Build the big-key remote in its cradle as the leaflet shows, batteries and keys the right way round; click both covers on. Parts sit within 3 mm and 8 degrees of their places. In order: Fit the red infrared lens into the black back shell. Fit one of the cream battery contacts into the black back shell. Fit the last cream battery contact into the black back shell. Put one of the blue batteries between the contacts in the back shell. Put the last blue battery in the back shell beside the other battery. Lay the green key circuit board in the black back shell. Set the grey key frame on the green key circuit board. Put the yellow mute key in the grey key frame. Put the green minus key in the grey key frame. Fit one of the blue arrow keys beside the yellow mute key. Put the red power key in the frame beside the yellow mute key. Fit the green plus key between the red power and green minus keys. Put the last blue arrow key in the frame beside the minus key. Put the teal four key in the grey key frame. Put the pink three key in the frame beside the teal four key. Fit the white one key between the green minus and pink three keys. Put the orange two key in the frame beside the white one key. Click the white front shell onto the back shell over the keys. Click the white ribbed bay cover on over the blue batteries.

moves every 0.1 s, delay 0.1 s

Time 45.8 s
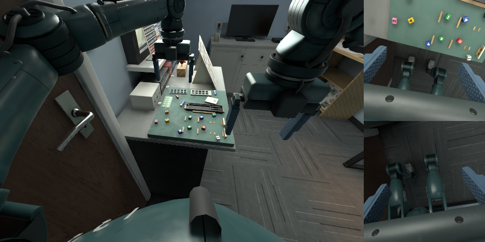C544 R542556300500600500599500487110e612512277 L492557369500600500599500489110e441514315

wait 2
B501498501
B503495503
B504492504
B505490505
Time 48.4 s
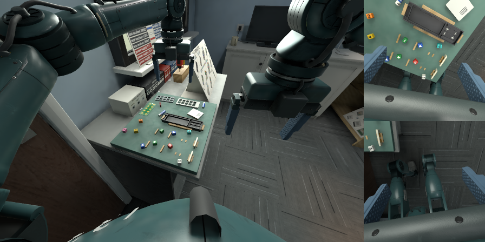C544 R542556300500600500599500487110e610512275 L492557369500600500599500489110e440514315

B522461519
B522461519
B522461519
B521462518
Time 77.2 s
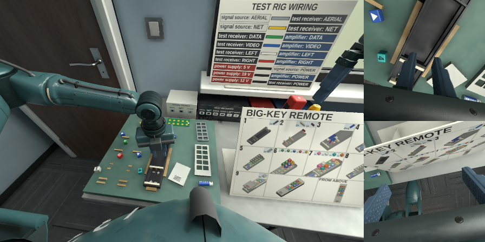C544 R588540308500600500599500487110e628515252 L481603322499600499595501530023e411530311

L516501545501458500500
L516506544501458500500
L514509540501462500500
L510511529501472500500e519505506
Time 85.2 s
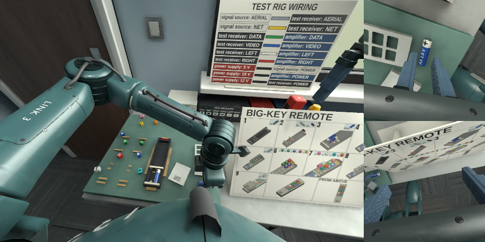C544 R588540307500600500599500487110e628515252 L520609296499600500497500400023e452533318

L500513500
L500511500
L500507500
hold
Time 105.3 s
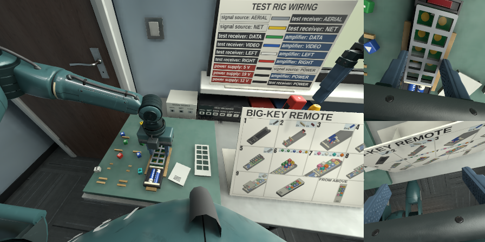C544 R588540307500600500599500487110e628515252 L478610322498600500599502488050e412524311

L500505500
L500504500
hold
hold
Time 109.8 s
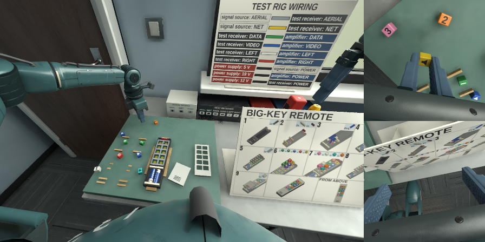C544 R588540308500600500599500487110e628515252 L454605364499600500563500422017e408528309

L537496464500472500500e507491502
L537500464500471500500
L538505464499470500500
L536509465499472500500
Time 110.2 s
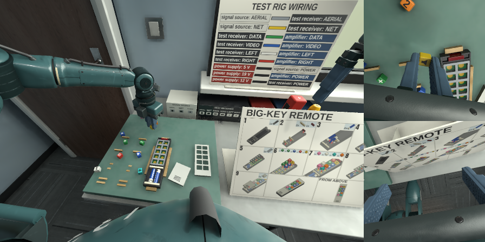C544 R588540307500600500599500487110e628515252 L470602349499600500589501454017e411524310

L528512472500478500500
L519512481500485499500
L510508491499492499500
L503503498500497500500
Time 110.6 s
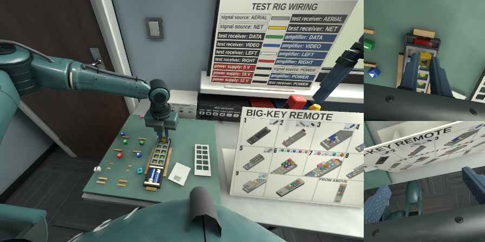C544 R588540308500600500599500487110e628515252 L482607336499600500599501486017e417524313

hold
hold
hold
L499501501500500499500
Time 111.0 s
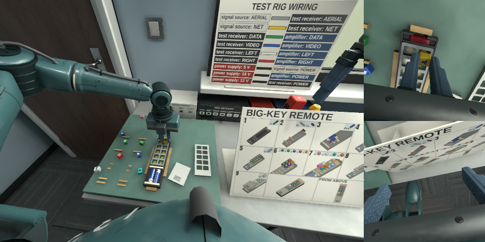C544 R588540308500600500599500487110e628515252 L483607336499600500599501488017e418524313

L499502502500500498500e498499499
L499503501
L500503501500500499500
L500504500
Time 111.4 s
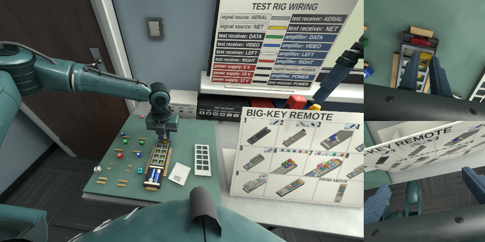C544 R588540307500600500599500487110e628515252 L483608336501600499599499488017e418524313

L500504500
L500505500
L500505500
L500503500
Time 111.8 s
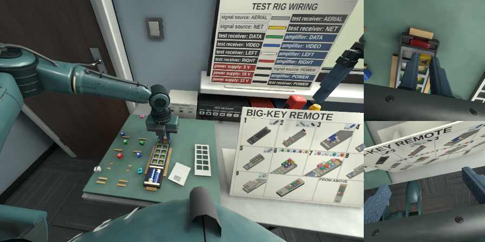C544 R588540308500600500599500487110e628515252 L483610336501600499599499488017e418525313

hold
hold
L500502500500500500510
L500502500500500500507
hold
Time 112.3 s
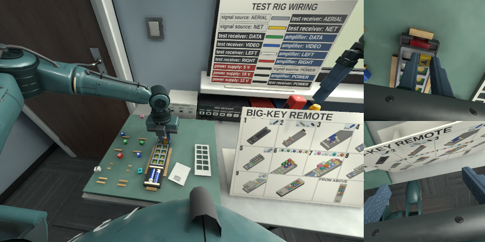C544 R588540308500600500599500487110e628515252 L483611336501600500599499488023e418526313

hold
L500496500
L500489500
L492485501500502500503
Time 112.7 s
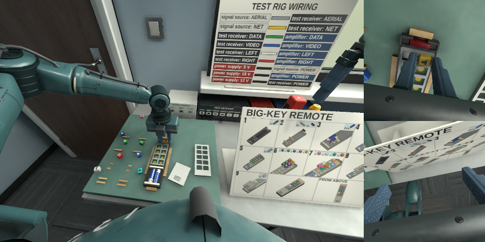C544 R588540307500600500599500487110e628515252 L483610336501600500599499488024e418526313

L478484502500506501500
L463488503500510501500
L450496504500514501500e464496480
L451504504500513501500e468501481
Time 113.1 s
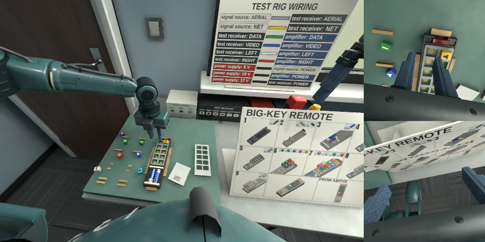C544 R588540308500600500599500487110e628515252 L471604337500600500597500477027e409523309

L464509503500510501500
L478510501500506501500
L490505501500503501500
hold
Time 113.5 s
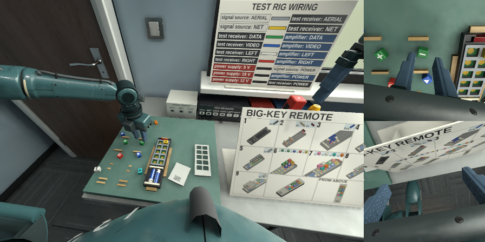C544 R588540307500600500599500487110e628515252 L457607338499600500593500464027e398525302

L500500500
hold
hold
L500506500
L500513500500499500500
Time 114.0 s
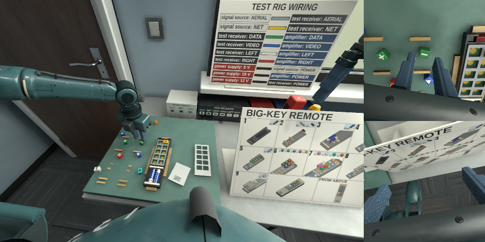C544 R588540308500600500599500487110e628515252 L457608338499600500593501464027e398525302

L500514500
L499512500
L500508500
L500505500
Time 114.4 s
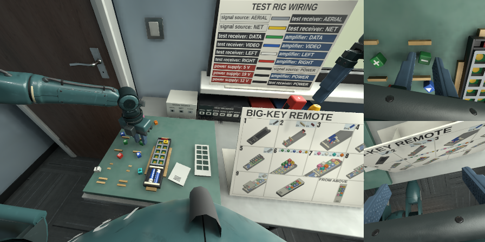C544 R588540307500600500599500487110e628515252 L456613338499600499594501465027e398527303

hold
hold
L500500500500500500486
hold
hold
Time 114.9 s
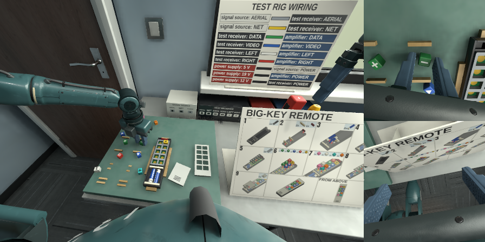C544 R588540307500600500599500487110e628515252 L457614338499600500594501465027e399528303

hold
L500498500
L500492500500500500494
L500485500
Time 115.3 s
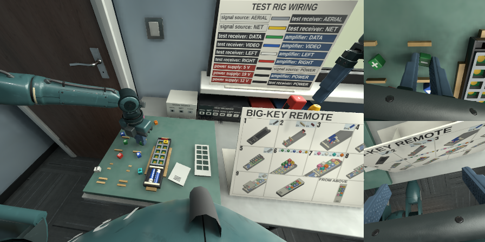C544 R588540307500600500599500487110e628515252 L457614338499600499594501465017e399528303

L500480500
L502479499e498487496
L511481493500496500500
L522485485500492500500
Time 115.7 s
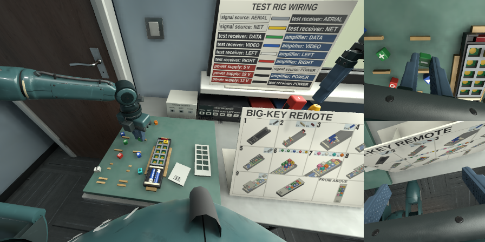C544 R588540307500600500599500487110e628515252 L457606338499600500594501465017e398524302

L532493479500488500500
L538500475500486500500
L533506478500489500500
L522510485499492500500e517499510
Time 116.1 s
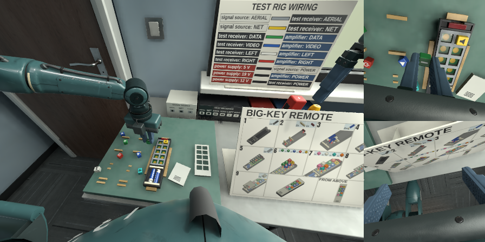C544 R588540307500600500599500487110e628515252 L470602330499600500598501481017e404521306

L511508492
L503504498500499499500
hold
hold
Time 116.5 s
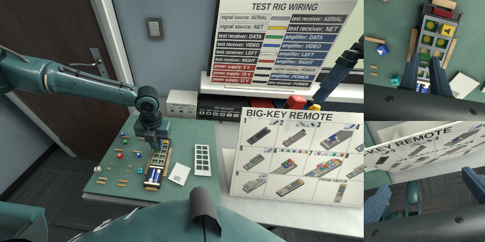C544 R588540308500600500599500487110e628515252 L476606326499600500599501488017e409521309

hold
hold
L500502501
L500504501500500501500
L500505500
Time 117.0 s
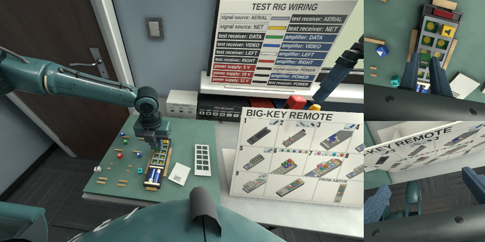C544 R588540308500600500599500487110e628515252 L476606326499600500599501488017e409522309

L500505500
L500504500
L500504500
L500504500
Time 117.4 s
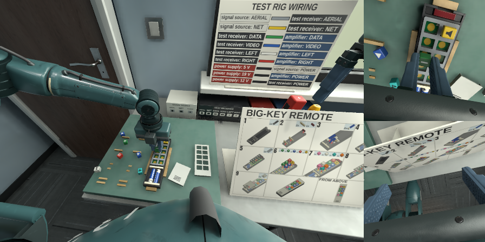C544 R588540307500600500599500487110e628515252 L476608326498600500599501488017e410523309

L500505500
L500505500
L500504500
hold
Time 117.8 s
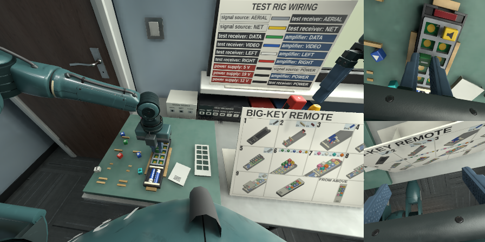C544 R588540307500600500599500487110e628515252 L476610326498600500599501488017e410524310

L499501500
hold
hold
L500500500500500500510
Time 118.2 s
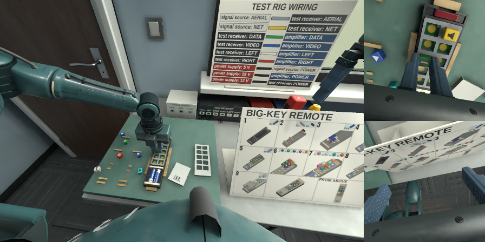C544 R588540307500600500599500487110e628515252 L476610326499600500599501488017e410524310

L500500500500500500507
hold
hold
L500499500
L500494500
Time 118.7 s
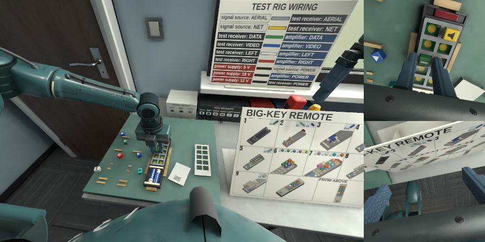C544 R588540307500600500599500487110e628515252 L476610326499600500599501488024e410524310

L498488501500502500500
L488484507500512500500
L475483514500523500500
L463486521500533500500e472497482
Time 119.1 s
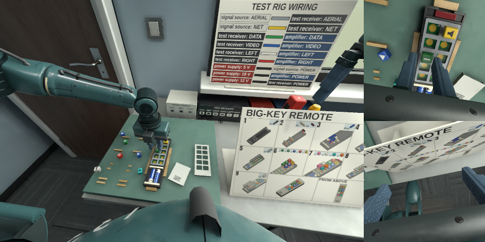C544 R588540308500600500599500487110e628515252 L473606327498600500598501480024e407522308

L454490526500541500500e471501480
L451495527499545500500e472506480
L451500528499546500500e476508482
L451506528500546500500e481509485
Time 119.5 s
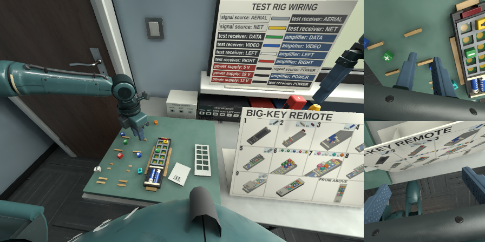C544 R588540308500600500599500487110e628515252 L455601337499600500571500430024e395523300

L452510526501544500500e486511489
L462513521500536501500e491510493
L475513514500525501500e497506498
L487509508501513501500e499505500
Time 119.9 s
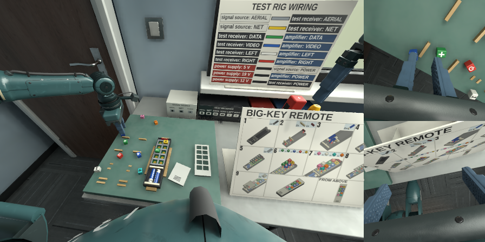C544 R588540307500600500599500487110e628515252 L435605348499600499517499401024e389527294

L496503503501504500500e499501499
L500500500
hold
hold
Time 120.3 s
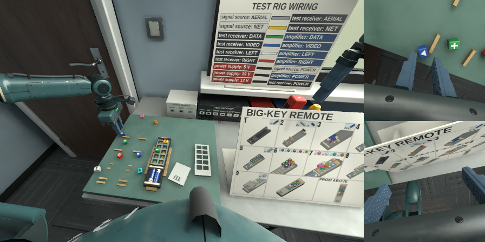C544 R588540308500600500599500487110e628515252 L431607350499600500505500400024e388528294

hold
L500498500500512500503
L500496501500525500500
L500496501499535500500
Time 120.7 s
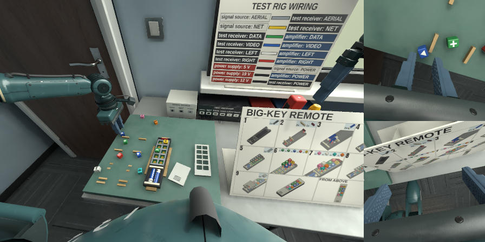C544 R588540308500600500599500487110e628515252 L432606350499600500493500400027e388528294

L500498501499542500500
L500501501500545500500e501499501
L500503500500544500500
L500503500500536500500
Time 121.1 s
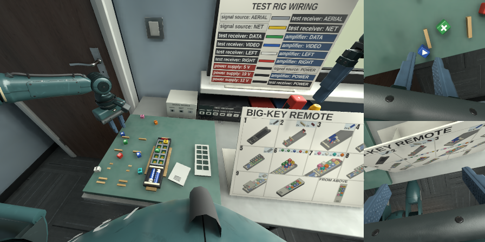C544 R588540308500600500599500487110e628515252 L431606351499600500435499424027e388529294

L500504501500524500500
L500503501500512500500
L500501500500504500500
hold
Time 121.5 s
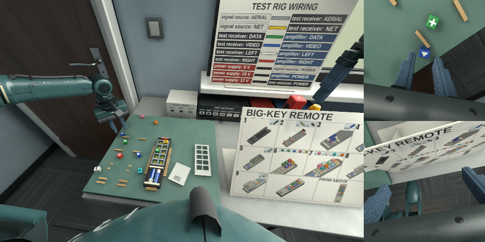C544 R588540307500600500599500487110e628515252 L432607351499600499415499447027e388530295

L500500500
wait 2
L500507500500501500500
L500513500
L500513500500501500500
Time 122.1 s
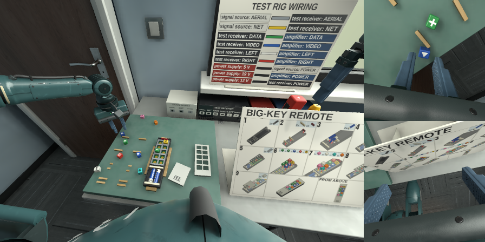C544 R588540308500600500599500487110e628515252 L431609351499600500415499448027e388530295

L500510500
L500508500
L500505500
hold
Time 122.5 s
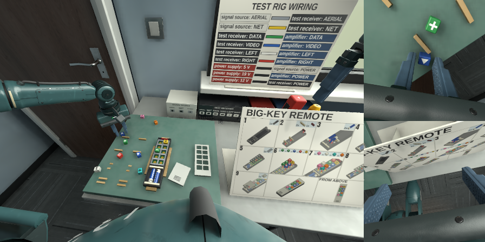C544 R588540308500600500599500487110e628515252 L432613351499600499414499449027e389532296

L500501500500500500486
L500500500
hold
hold
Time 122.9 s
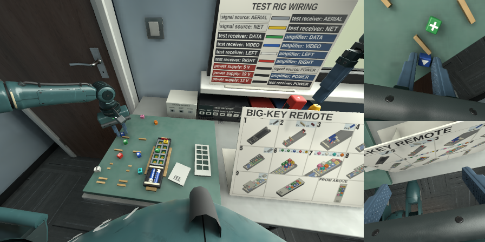C544 R588540307500600500599500487110e628515252 L432614351499600500414499449018e389532296

L500499500
L500492500500500500494
L500485500
L500480500e499490498
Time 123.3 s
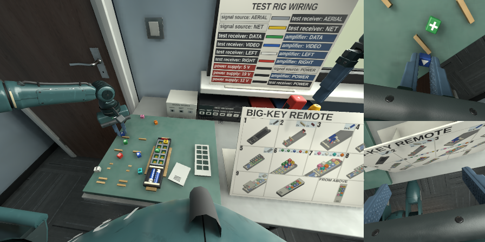C544 R588540307500600500599500487110e628515252 L432613351499600500414499449017e389532295

L502478499500501500500
L515479494500506500500
L529482488499511500500
L544485483499516500500
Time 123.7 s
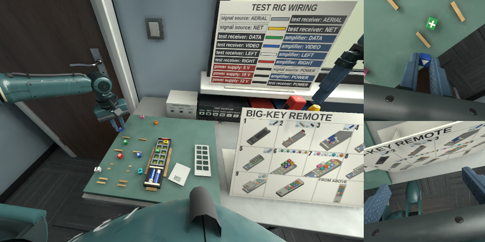C544 R588540308500600500599500487110e628516252 L434604350499600500412499452017e388529294

L553490478500519500500e520490516
L556495477500521500500e525490519
L558499477499521500500e530493522
L558506476499521499500e533498523
